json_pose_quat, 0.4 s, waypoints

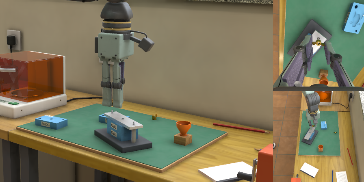R 688 12 100, 0 0 -100, 89 45 0, 23. Camera 52 -766 346, 65 72 -22, 75 -66 3
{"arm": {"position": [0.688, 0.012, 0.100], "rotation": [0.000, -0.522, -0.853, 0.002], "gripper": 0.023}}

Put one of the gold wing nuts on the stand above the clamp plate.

{"arm": {"position": [0.688, 0.012, 0.090], "rotation": [-0.001, -0.523, -0.852, 0.003], "gripper": 0.018}}
